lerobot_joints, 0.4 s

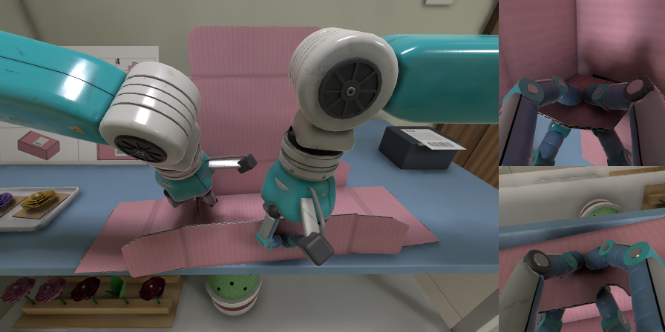R joints 61 29 -73 109 61 -84 48, 364 -48 46, 7 10 -99, 76 64 12, 0, tips 0 -7 122, 13 0 117, 0 5 122, -6 0 123. L joints 69 32 -88 107 -146 82 -32, 467 96 47, 55 6 -83, -52 -75 -40, 6, tips 0 11 118, 10 0 117, 0 -8 115, -7 0 116. Torso joints 452. Base. Head 0 32. Camera 165 0 287, 85 0 -53, 0 -100 0
{"right_j1.pos": 61.3, "right_j2.pos": 29.1, "right_j3.pos": -73.2, "right_j4.pos": 108.6, "right_j5.pos": 60.7, "right_j6.pos": -84.5, "right_j7.pos": 48.4, "right_grip.pos": 0, "right_thumb_x.pos": 0.0, "right_thumb_y.pos": -7.1, "right_thumb_z.pos": 121.8, "right_index_x.pos": 12.8, "right_index_y.pos": 0.0, "right_index_z.pos": 116.6, "right_middle_x.pos": 0.0, "right_middle_y.pos": 5.2, "right_middle_z.pos": 121.8, "right_ring_x.pos": -6.4, "right_ring_y.pos": 0.0, "right_ring_z.pos": 122.5, "left_j1.pos": 69.1, "left_j2.pos": 32.1, "left_j3.pos": -87.7, "left_j4.pos": 107.2, "left_j5.pos": -145.6, "left_j6.pos": 82.3, "left_j7.pos": -31.8, "left_grip.pos": 5, "left_thumb_x.pos": 0.0, "left_thumb_y.pos": 10.8, "left_thumb_z.pos": 117.6, "left_index_x.pos": 9.8, "left_index_y.pos": 0.0, "left_index_z.pos": 116.6, "left_middle_x.pos": 0.0, "left_middle_y.pos": -8.4, "left_middle_z.pos": 114.6, "left_ring_x.pos": -6.7, "left_ring_y.pos": 0.0, "left_ring_z.pos": 115.7, "t1.pos": 452.1, "forward.pos": 0.0, "left.pos": 0.0, "turn_left.pos": 0.0, "pan.pos": -0.1, "tilt.pos": 31.9}

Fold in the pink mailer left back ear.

{"right_j1.pos": 60.6, "right_j2.pos": 27.3, "right_j3.pos": -73.3, "right_j4.pos": 107.5, "right_j5.pos": 58.7, "right_j6.pos": -85.1, "right_j7.pos": 53.4, "right_grip.pos": 0, "right_thumb_x.pos": -3.0, "right_thumb_y.pos": 12.7, "right_thumb_z.pos": 108.2, "right_index_x.pos": 8.8, "right_index_y.pos": 0.0, "right_index_z.pos": 117.6, "right_middle_x.pos": -5.0, "right_middle_y.pos": -28.8, "right_middle_z.pos": 84.8, "right_ring_x.pos": 29.6, "right_ring_y.pos": 0.0, "right_ring_z.pos": 85.0, "left_j1.pos": 69.3, "left_j2.pos": 32.9, "left_j3.pos": -88.4, "left_j4.pos": 105.4, "left_j5.pos": -144.8, "left_j6.pos": 77.4, "left_j7.pos": -36.5, "left_grip.pos": 0, "left_thumb_x.pos": 0.0, "left_thumb_y.pos": 0.5, "left_thumb_z.pos": 110.5, "left_index_x.pos": -9.4, "left_index_y.pos": -0.5, "left_index_z.pos": 102.7, "left_middle_x.pos": 0.0, "left_middle_y.pos": 8.8, "left_middle_z.pos": 103.5, "left_ring_x.pos": 9.0, "left_ring_y.pos": 0.0, "left_ring_z.pos": 103.6, "t1.pos": 451.7, "forward.pos": 0.0, "left.pos": 0.0, "turn_left.pos": 0.0, "pan.pos": 0.0, "tilt.pos": 31.9}
